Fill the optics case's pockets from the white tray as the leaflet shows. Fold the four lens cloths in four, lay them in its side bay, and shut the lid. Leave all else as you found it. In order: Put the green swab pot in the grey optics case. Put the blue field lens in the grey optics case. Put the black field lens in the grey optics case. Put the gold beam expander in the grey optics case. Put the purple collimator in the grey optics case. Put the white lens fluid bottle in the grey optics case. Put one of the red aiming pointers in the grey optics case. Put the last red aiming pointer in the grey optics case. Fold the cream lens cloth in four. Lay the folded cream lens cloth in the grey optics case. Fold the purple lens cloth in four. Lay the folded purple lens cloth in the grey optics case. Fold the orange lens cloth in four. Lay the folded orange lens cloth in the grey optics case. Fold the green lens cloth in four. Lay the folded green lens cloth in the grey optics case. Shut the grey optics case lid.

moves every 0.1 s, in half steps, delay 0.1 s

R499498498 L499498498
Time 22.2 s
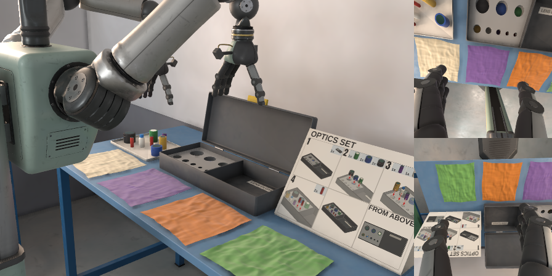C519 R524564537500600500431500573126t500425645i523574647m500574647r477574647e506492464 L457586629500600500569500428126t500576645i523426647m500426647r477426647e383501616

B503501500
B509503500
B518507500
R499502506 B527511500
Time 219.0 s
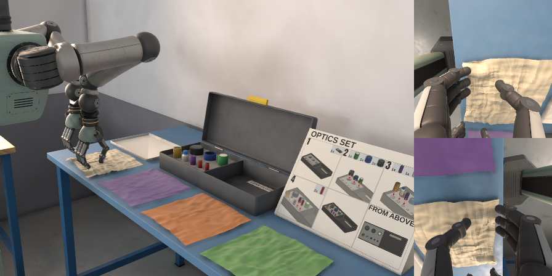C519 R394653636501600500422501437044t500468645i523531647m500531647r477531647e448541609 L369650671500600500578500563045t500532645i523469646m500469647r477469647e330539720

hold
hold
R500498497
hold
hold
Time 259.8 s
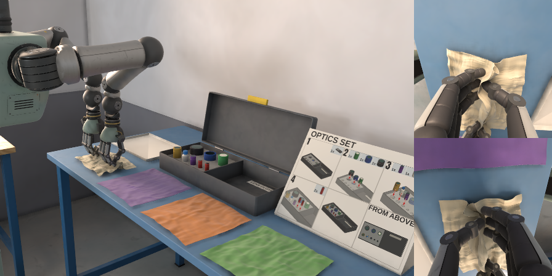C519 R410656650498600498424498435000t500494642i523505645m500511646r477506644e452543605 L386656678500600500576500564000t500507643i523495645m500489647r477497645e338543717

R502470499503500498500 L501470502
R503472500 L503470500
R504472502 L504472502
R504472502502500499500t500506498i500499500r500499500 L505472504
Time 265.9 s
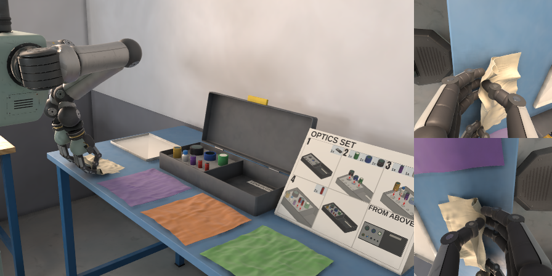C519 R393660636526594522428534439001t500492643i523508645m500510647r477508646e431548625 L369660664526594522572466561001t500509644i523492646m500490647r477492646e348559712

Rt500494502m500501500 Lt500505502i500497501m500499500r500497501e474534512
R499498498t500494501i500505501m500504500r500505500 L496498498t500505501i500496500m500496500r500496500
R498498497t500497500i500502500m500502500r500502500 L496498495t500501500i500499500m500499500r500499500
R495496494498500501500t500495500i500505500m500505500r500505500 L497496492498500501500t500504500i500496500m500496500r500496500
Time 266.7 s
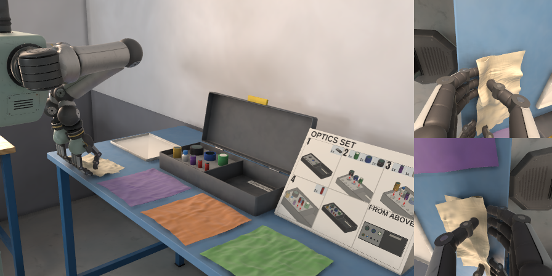C519 R392659635523595520427531439016t500482645i523516646m500516646r477516646e432548624 L368659663523595520573469561014t500516645i523485647m500485647r477485647e346560713

R482498483492500509500t500498500i500501500m500502500r500502500 L482498483492500509500t500501500i500499500m500499500r500499500e494480505
R481498482490500510500t500496500i500504500m500504500r500504500 L480498480491500512500t500504500i500496500m500497500r500496500
R480496480491500512500t500498500i500501500m500502500r500502500 L480496480491500512500t500501500i500499500m500500499r500499500
R480492480491500512500t500495500i500505500m500505500r500505500 L481492482490500510500t500504500i500496500m500496500r500496500
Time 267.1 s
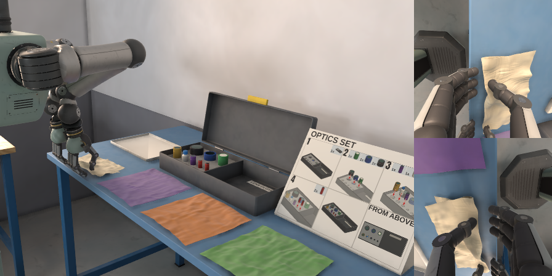C519 R388659632517598514425521437023t500479645i523520646m500520646r477520646e435548622 L364659659516598514575478563019t500519645i523482647m500483647r477482647e346557714

R483486485490500510500t500498500i500502500m500501500r500501500 L483484485490500510500t500501500i500499500m500499500r500499500
R488478491492500509500t500496500i500504500m500504500r500504500 L489476489491500512500t500504500i500496500m500496500r500496500
R496468495493500511500t500498500i500501500m500501500r500501500 L495470494491500512500t500501500i500499500m500499500r500499500
R508462504491500512500t500495500i500504500m500505500r500505500 L508462504492500509500t500504500i500496500m500496500r500496500
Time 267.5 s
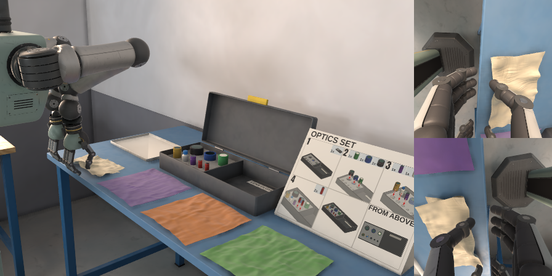C519 R385655629508599507424510436030t500475645i523523647m500523646r477523646e441545618 L361655657507600506576490564025t500522645i523479647m500480646r477479647e341552716

R517458512490500510500t500499500i500501500m500501500r500501500 L518458514492500509500t500501500i500499500m500499500r500499500
R527458522492500509500t500496500i500504500m500504500r500504500 L527458522493500511500t500504500i500497500m500496500r500497500
R535462529495500506500t500499500i500502500m500501500r500501500 L535462529493500508500t500501500i500500499m500499500r500500499
R541466534498500504500t500495500i500505500m500505500r500505500e525468463 L541466534t500504500i500497500m500496500r500497500
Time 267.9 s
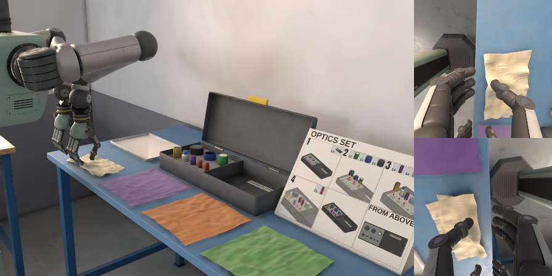C519 R389647633501600501424502435036t500472645i523526647m500526646r477526646e447540611 L365647660501600501576498565029t500524645i523477647m500477647r477477647e336546718

R543472535498500501500t500499500i500501500m500501500r500501500 L544472534t500501500i500499500m500499500r500499500
R539480531t500496500i500504500m500504500r500504500 L539480531501500502500t500504499i500496500m500497500r500496500
R532488526t500493500i500506500m500506500r500506500 L531486527t500506499i500493500m500494500r500493500
R518494514t500491500i500509500m500509500r500509500 L518494514t500510500i500490500m500491500r500490500
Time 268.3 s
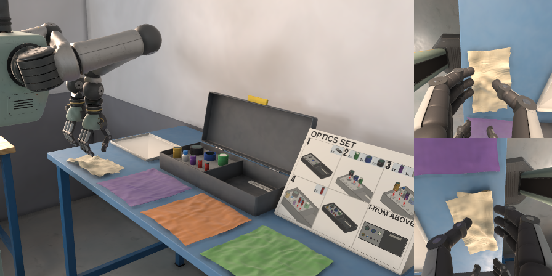C519 R399641641500600500424500435044t500468645i523530647m500530647r477530647e451534604 L375641669500600500576500565037t500528645i523474647m500474647r477474647e332540719

Rt500492500 L505498504t500511500i500489500m500489500r500489500
R499498498 Lt500509500
Lr500495500
hold
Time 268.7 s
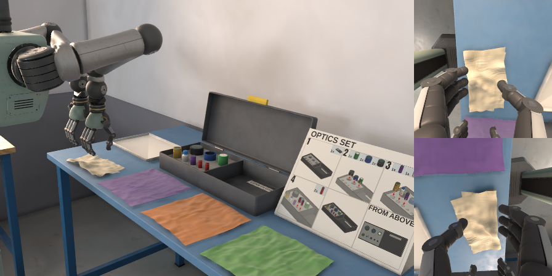C519 R400641641500600500424500435057t500461645i523537647m500537647r477537647e451534604 L375641669500600500576500565056t500537645i523464647m500464647r477464647e332540719

R503502498500504500500t500502500i500499500m500499500r500499500
R508508497498510501500t500506500i500497500m500497500r500497500
R513516497500518503500t500503500
R517522499500524503500t500502500i500498500m500498500r500498500 L500498497
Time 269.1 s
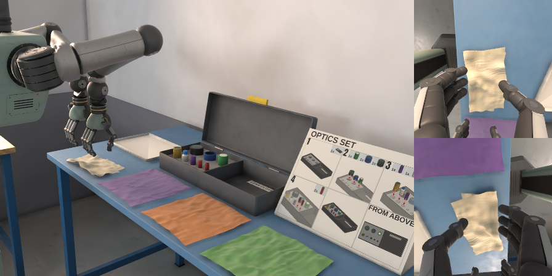C519 R401643641499600500419499441053t500464645i523535647m500535647r477535647e453536602 L375641669500600500576500565058t500539645i523463646m500463647r477463647e332540719

R522524498500526503500t500506499i500496500m500496500r500496500
R522526498500528503500t500503500i500497500m500497500r500497500
R520526497498528501500t500504500i500495500m500495500r500495500
R518524497497528502500t500503500i500498500m500498500r500498500
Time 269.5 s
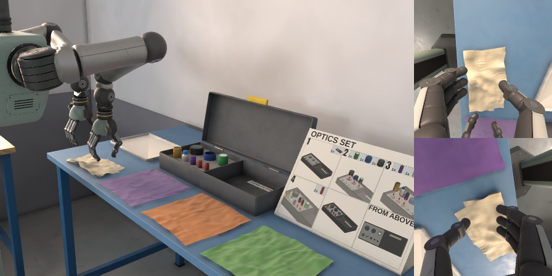C519 R406649641497600499409497459046t500467645i523532647m500532647r477532647e456541600 L376641669500600500576500565058t500539645i523463646m500463647r477463647e332540719

R516524498500526503500t500507499i500496499m500497499r500497499
R514524499500522503500t500502500i500497500m500498500r500498500e507514492
R510520500498516501500t500504500i500495500m500495500r500495500e503512498
R506520498500508500500i500496500
